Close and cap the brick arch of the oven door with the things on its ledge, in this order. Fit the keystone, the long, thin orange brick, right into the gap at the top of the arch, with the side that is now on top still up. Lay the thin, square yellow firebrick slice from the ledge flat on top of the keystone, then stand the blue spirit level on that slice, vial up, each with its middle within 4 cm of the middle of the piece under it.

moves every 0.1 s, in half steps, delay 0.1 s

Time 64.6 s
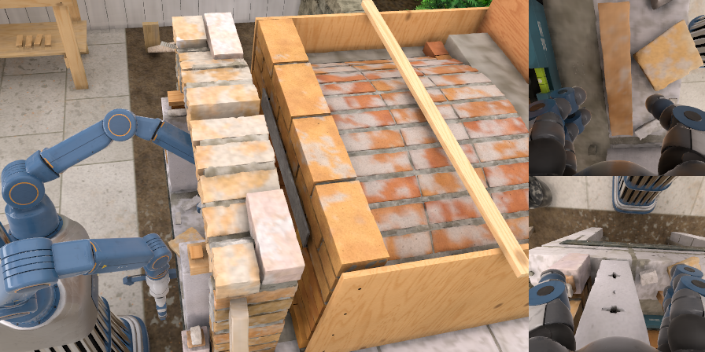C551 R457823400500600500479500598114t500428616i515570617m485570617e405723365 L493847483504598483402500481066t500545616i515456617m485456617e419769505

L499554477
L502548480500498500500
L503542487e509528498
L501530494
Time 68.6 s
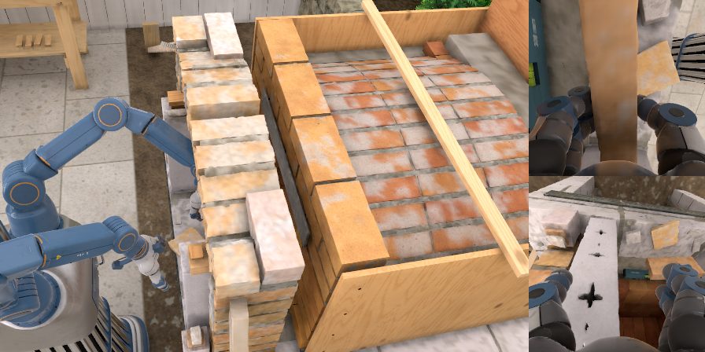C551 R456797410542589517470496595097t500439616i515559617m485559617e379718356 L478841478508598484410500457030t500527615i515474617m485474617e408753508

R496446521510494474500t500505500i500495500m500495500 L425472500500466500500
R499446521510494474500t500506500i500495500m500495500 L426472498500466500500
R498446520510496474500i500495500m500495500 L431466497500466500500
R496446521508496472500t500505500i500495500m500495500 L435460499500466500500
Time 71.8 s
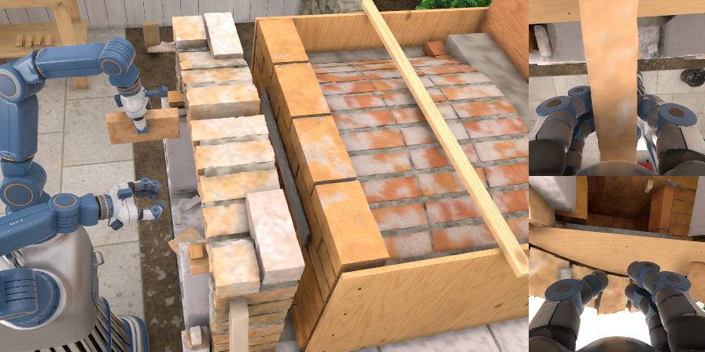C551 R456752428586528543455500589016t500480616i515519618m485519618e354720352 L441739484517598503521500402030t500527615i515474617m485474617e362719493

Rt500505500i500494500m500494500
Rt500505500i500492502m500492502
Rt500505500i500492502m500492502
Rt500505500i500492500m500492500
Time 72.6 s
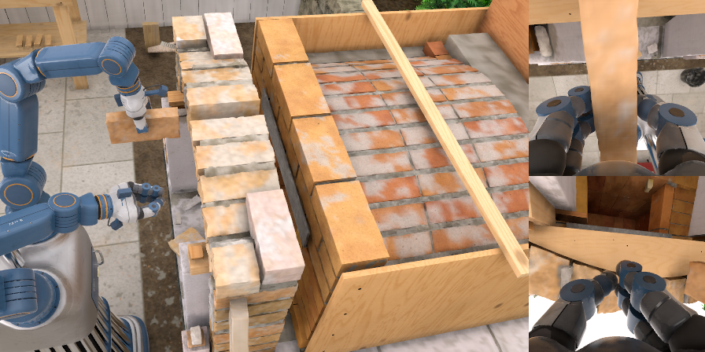C551 R456749428586528543455500589000t500492614i515505618m485504618e354717352 L441737484517598503521500402030t500527615i515474617m485474617e362716494

R499454498t500513492i500489493m500489493e498460501 L496448498e506460498
R499448498t500511494i499492495m501492495e494460502 L496442498e509460498
R497454500t500499503i498503502m502503502e496460501 L497448497e506462501
R497458500t500495504i498506503m502506503e497460500 L499456498e503460500
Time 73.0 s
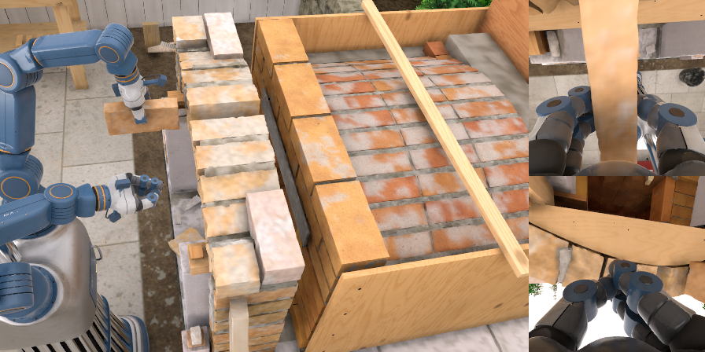C551 R456739428586528543455500589000t500497613i518501616m482501616e354708353 L441726484517598503521500402030t500527615i515474617m485474617e363708494

R497460500e499460498 L497456500e502460499
R499460498e499460498 L497452500e502460499
R497460497e500460500 L496452498e503460500
R496460498e500460500 L496454498e503460500
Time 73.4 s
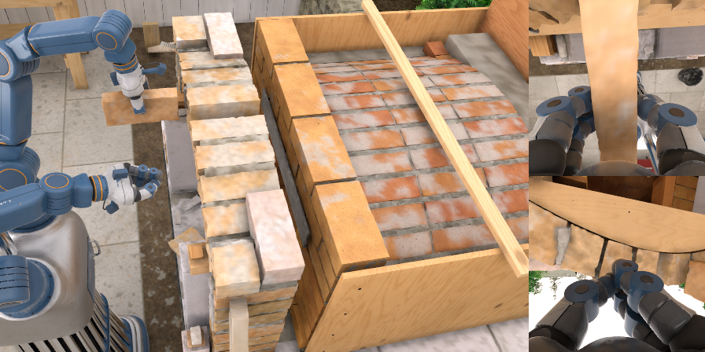C551 R456731428586528543455500589000t500494615i518503617m482503617e354699353 L441719484517598503521500402030t500527615i515474617m485474617e363699494

R497460500e500460500 L496454498e502460499
R497460500e500460500 L497454500e502460499
R499458498e500460500 L497452500e503460500
R499460498e500460500 L496454498e503460500
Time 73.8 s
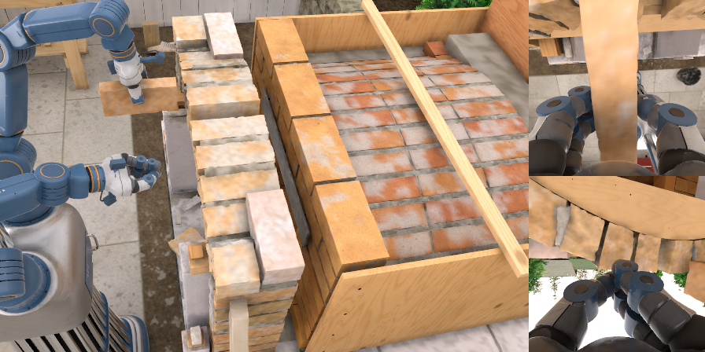C551 R456721428586528543455500589000t500493615i518503617m482503617e354691353 L441709484517598503521500402030t500527615i515474617m485474617e363690494

R499462498e502460499 L497456497e500460500
R497470500e506460498 L496464498e497458500
R497482500i498502501m502502501e505472496 L496476498e493470501
L497488500
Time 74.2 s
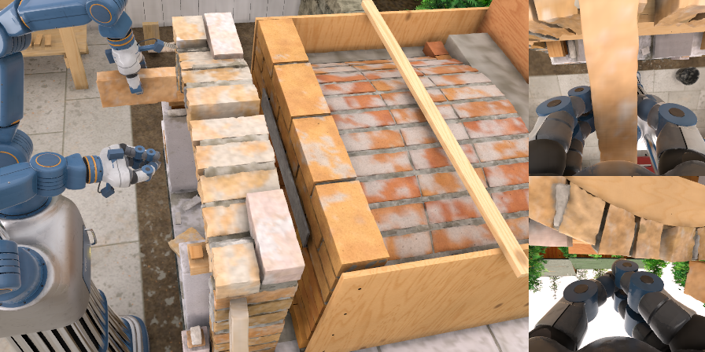C551 R456715428586528543455500589000t500493615i517504617m483504617e355682352 L441703484517598503521500402030t500527615i515474617m485474617e362682494

hold
hold
hold
R497498497
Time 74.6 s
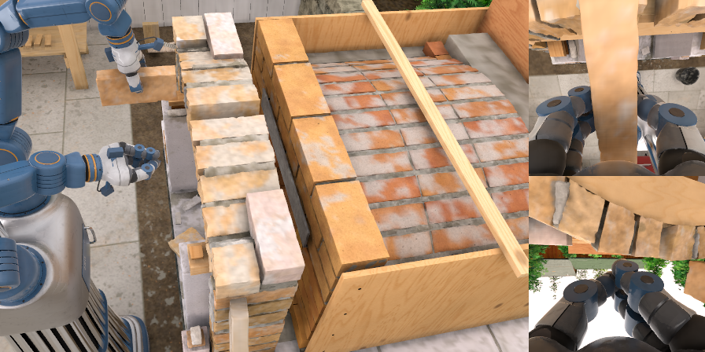C551 R456715429586528543455500589000t500493615i517504617m483504618e355683352 L441703484517598503521500402030t500527615i515474617m485474617e362682494

hold
Ri498502501m502502501 L499488498
L511472501
L525460505
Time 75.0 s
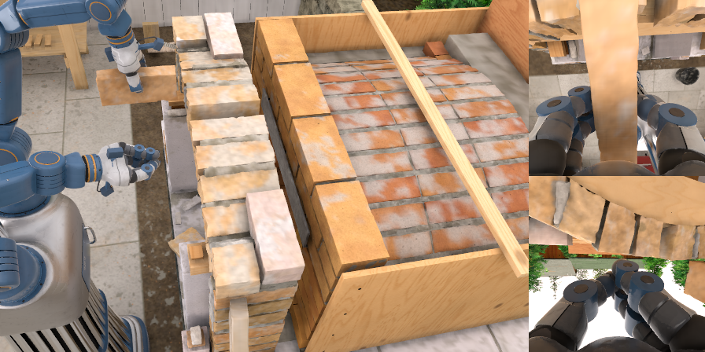C551 R455715428586528543455500589000t500493615i517504618m483504618e355683352 L441702484517598504521500402030t500527615i515474617m485474617e365682494

L539468507
L548484508
L552490509501498502500
L552492509
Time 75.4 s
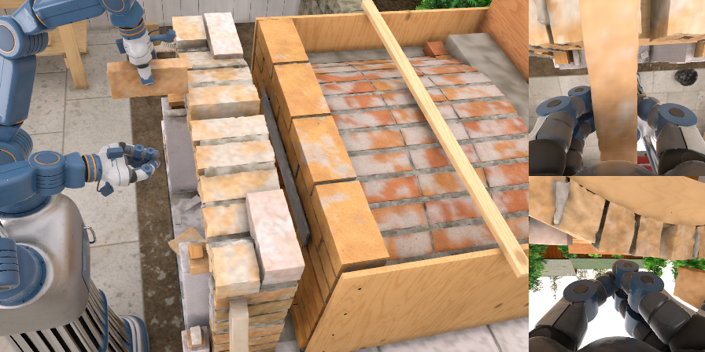C551 R456715428586528543455500589000t500493615i517504618m483504618e355683352 L453697486516599504521500402030t500527615i515474617m485474617e379686492

L552494509500500500500
L546494509500500500500
L525492503
L504492499500500500500
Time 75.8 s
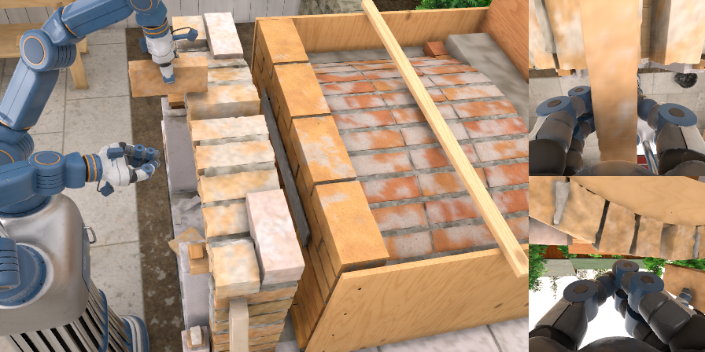C551 R456715428586528543455500589000t500493615i517504618m483504618e355683352 L462697488516599503521500402030t500527615i515474617m485474617e393691488

hold
hold
hold
hold
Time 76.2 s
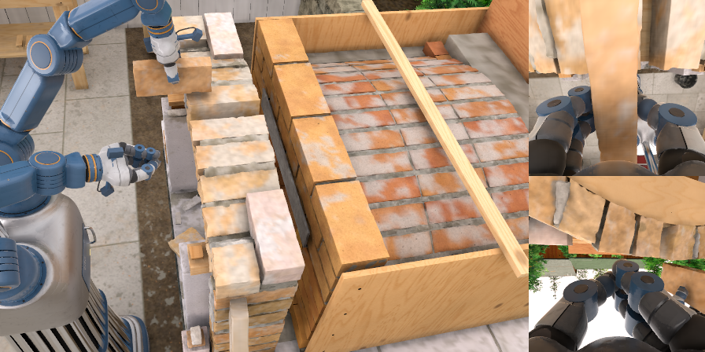C551 R455715428586528543455500589000t500493615i517504618m483504618e355683352 L462697488515599504521500402030t500527615i515474617m485474617e393691488

hold
hold
hold
hold
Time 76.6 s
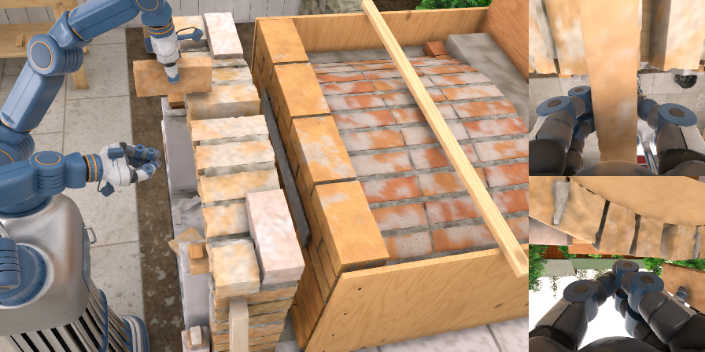C551 R456715428586528543455500589000t500493615i517504618m483504618e355683352 L463697488515599504521500402030t500527615i515474617m485474617e393691488

hold
hold
hold
hold
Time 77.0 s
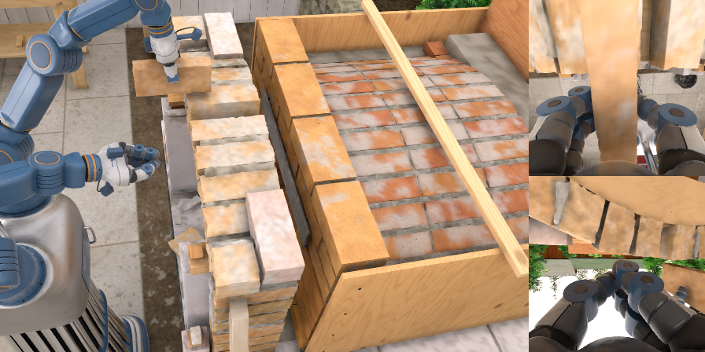C551 R456715428586528543455500589000t500493615i517504618m483504618e355683352 L463697488515599504521500402030t500527615i515474617m485474617e393691488

hold
hold
R481506518 L497494474
R468514537 L499496449
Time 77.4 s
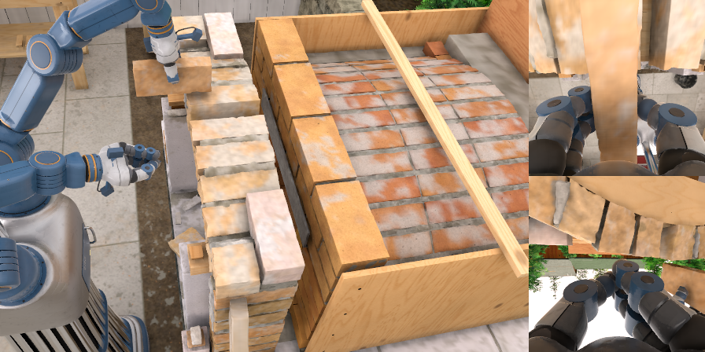C551 R454715430586528543455500589000t500493615i517504618m483504618e355682352 L463697486516599503522500402030t500527615i515474617m485474617e393691487

R465516542 L501496438
R465516542498498501500 L500496440t500480490i500520489m500519489
R463516543 L501502450
R464518545 L500508462
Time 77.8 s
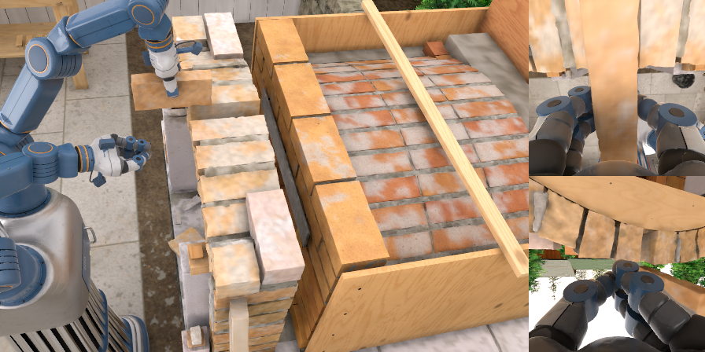C551 R446720441585528544454500589000t500493615i517504618m483504618e360681354 L464699473515599504522500402031t500527616i515474617m485475617e394690483

R464518548 L496516480
R463516546500500503500 L495524494
R463516543 L496536501
R464516545 L496542501
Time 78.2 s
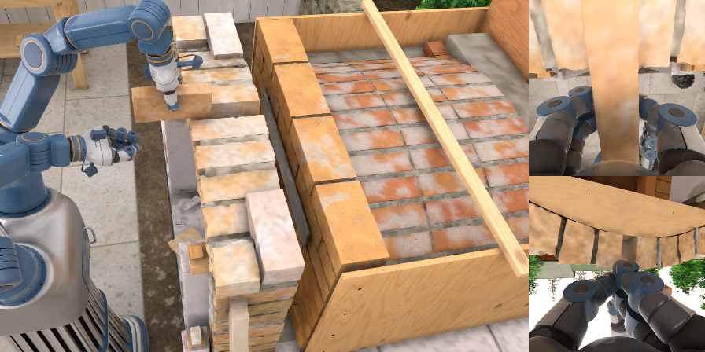C551 R440723450585530543454500589000t500493615i517504618m483504618e370680358 L464706471515599504522500402031t500528616i515474617m485475617e389689486

R466516543 L496548498
R466516543 L497552500
R469514541498500501500 L497554500
R474514534 L496550501e485500520
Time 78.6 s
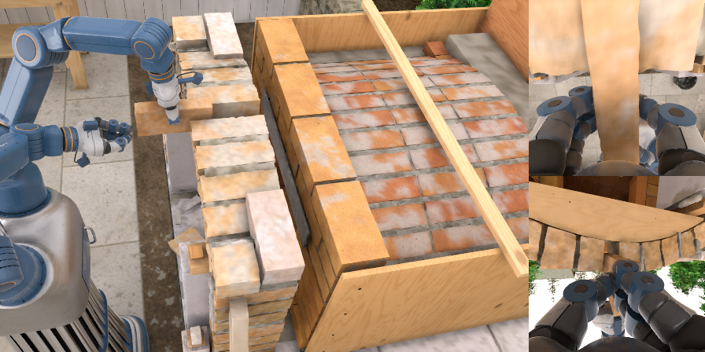C551 R432727460585531543455500589000t500493615i517504618m483504618e382679365 L464721471515599504521500402031t500528616i515475617m485475617e384687491

R486510524 L494536499
R500504516 L494520499
R508500506 L495504497
R511500501
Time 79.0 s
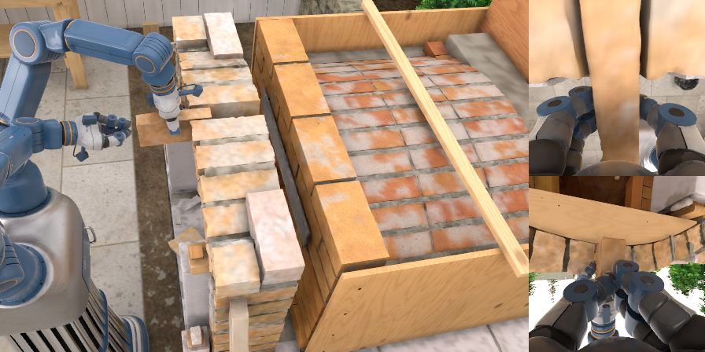C551 R432728464585531543455500589000t500493615i517504618m483504618e388679370 L464726471516599504521500402030t500528616i515475617m485475617e383687493

hold
Lt500478488i501518490m500518490
hold
R499498498
L499496498
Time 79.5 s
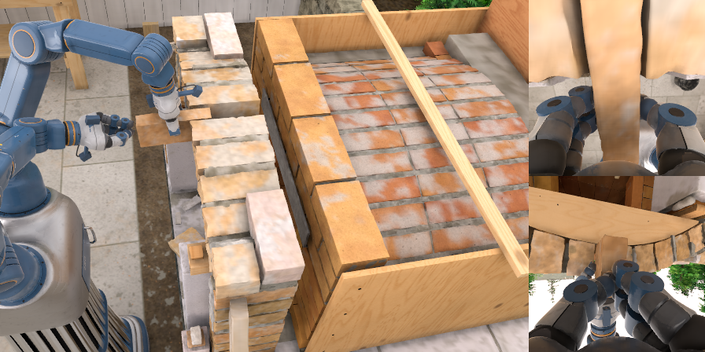C551 R433729464585531543454500589000t500493615i517504618m483504618e389679370 L464726471516599504522500402030t500528616i516475617m485475617e383687493

hold
R503498500
R508498501
R513500503
R513500503 L499500498t500481490i500515492m500516492
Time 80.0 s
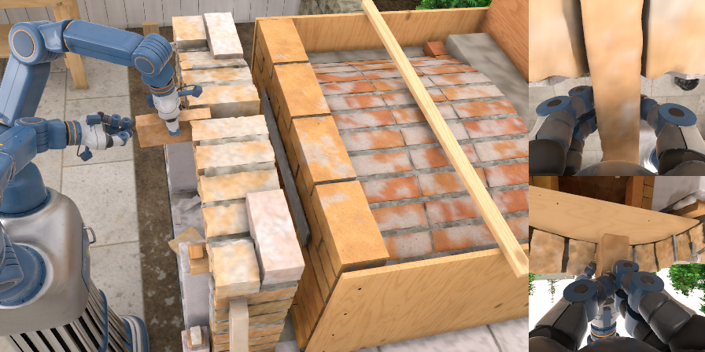C551 R435728464585531543454500589000t500493615i517504618m483504618e389680370 L464726471516599504522500402030t500528616i516475616m486475617e383688493

R514500501 Lt500492496i499507497m499507497
R518500500 Lt500501500i499500500m499500500
R523500502 Lt500501500i499499500m499499500
R527500501 Lt500501500i498498500m498499500
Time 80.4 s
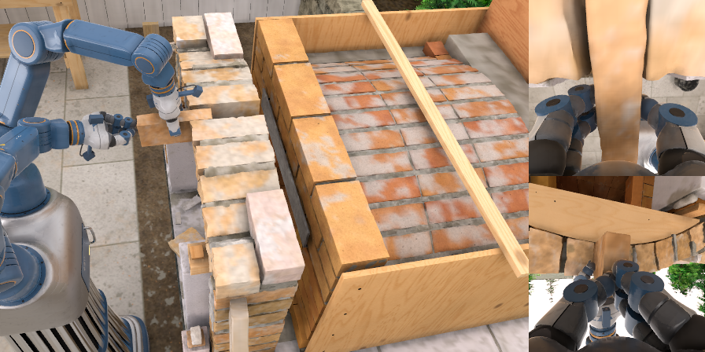C551 R436728464585530544454501589000t500493615i517504618m485505618e390680370 L464726471516599504522500402033t500530616i517475616m487474617e383688493

R525500503 Lt500501500i499498500m499498500
R524502504 Lt500504500i499495500m499496500
R521502504 L501480502t500511499i499488500m499489499
R518500503 L501452502t500515499i499484501m499484500
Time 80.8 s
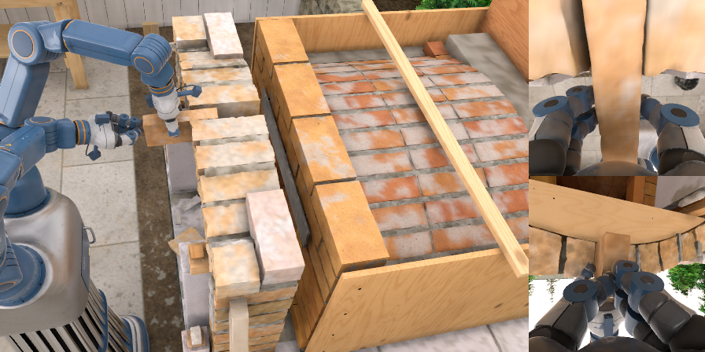C551 R440728465585530544454500589000t500493615i517504618m484504618e392680371 L463725471516599504521500402038t500532617i516471617m485471617e383688492

R518500503 L503440500t500512499m500487500
R523502502 L503440500t500500499i500499500m500498500
R531502503 L500450513t500501500i500497500m500497500
R540502508 L493464532t500506500i500493500m500493500
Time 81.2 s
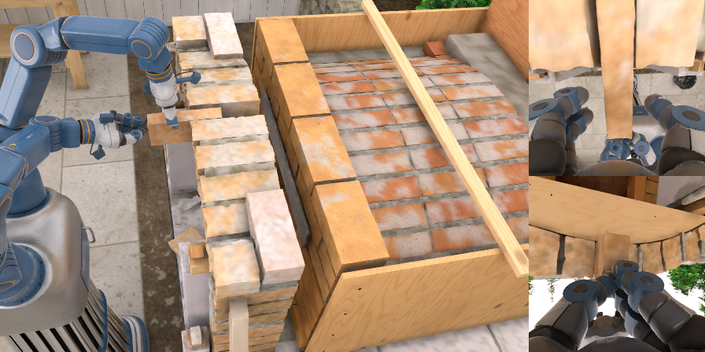C551 R443728466585530544454500589000t500493615i517504618m484504618e394681371 L463712471516599503521500402060t500542616i515460617m485460617e386688490

R544502510 L482480554t500513500i500486500m500487500
R544504510 L473494571t500518500i500482500m500482500
R540502511 L471500578t500517500i500482500m500481500
R539502510 L468502575t500519500i500480500m500480500
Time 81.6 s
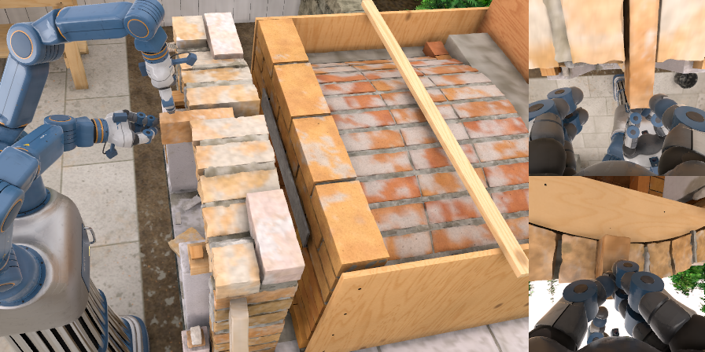C551 R451728468585530544454500589000t500492616i517504618m483504618e398682373 L458708484516599503521500402084t500554616i515447618m485448618e379686494

R542502507 L469510569i500487500m500487500
R542502507 L471520562
R542502507 L472530554t500505499i500496499m500496499
R543502509 L471538547
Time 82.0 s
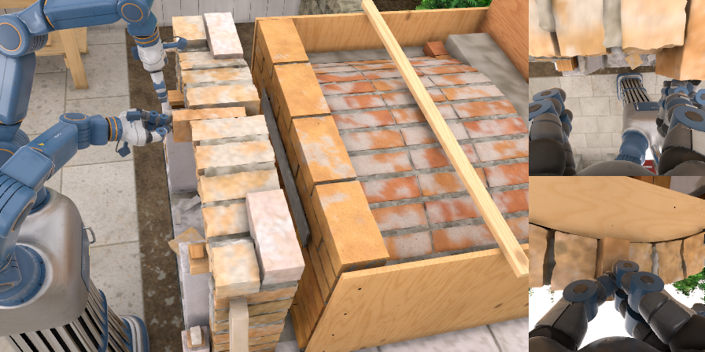C551 R459728469585530544454500589000t500492616i517504618m483504618e403684375 L451712499516599503521500402115t500570616i515432618m485432618e369684498

R542502507 L470542543
R539502507e527514504 L470544540m500499500
R528500506 L480530526
hold
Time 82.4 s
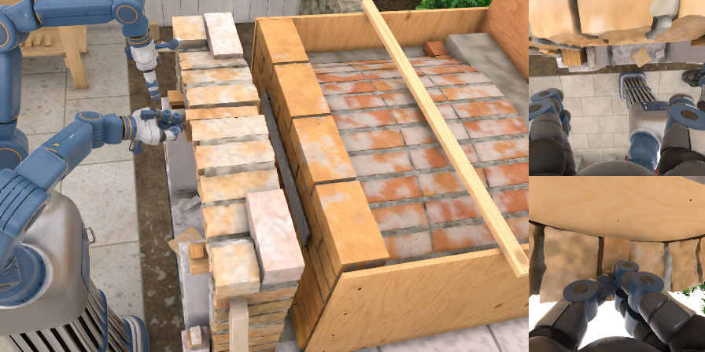C551 R466728471585530543454500589000t500492616i517504618m483504618e407686376 L444721508516599504522500402115t500572615i515430617m485430617e360683498

R506502501
hold
hold
hold
hold
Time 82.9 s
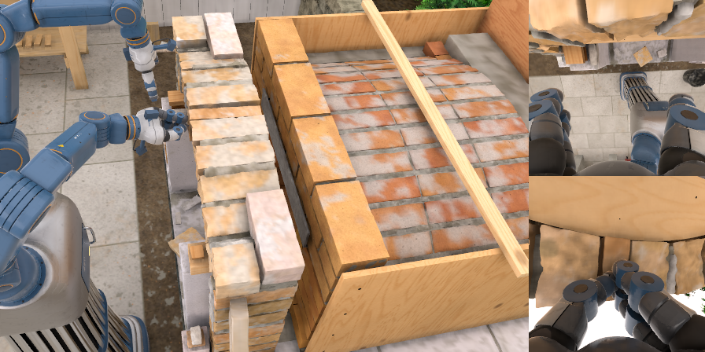C551 R467728471585530543454500589000t500492616i517504618m483504618e407686376 L444721508516599504521500402115t500572616i515430617m485430617e360683498

L503500500
hold
hold
R471506493 L478510533
R439512485t500489505i498513505m501513505 L455520565
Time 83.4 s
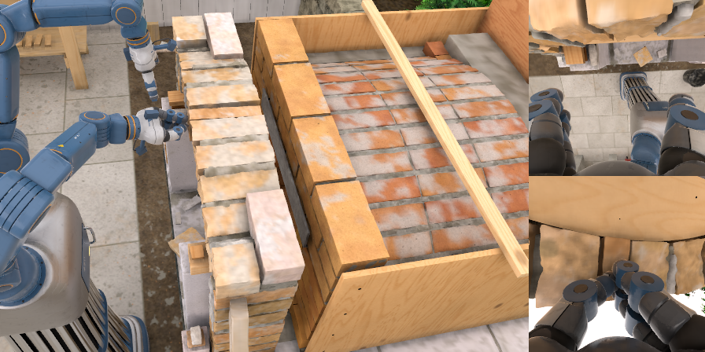C551 R465729470585530543455500589000t500492616i517504618m483504618e406686375 L443722511515599504521500402115t500572616i515430617m485430617e359683498

R426518486500498503500t500462508i498539508m501538508 L443522575
R431526489t500441501i499558502m501558502 L437520575
R452544492497498505500t500446497i500556498m501555498 L441520574
R475562495495496509500t500462492 L449522573
